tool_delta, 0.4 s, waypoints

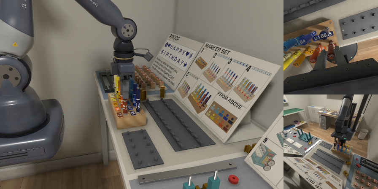R -57 308 703, 0 100 -1, 28 0 -96, 26. Base. Camera 441, 1 41 91, 100 -2 0

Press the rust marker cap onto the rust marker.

R498506446500500500532 B500500500
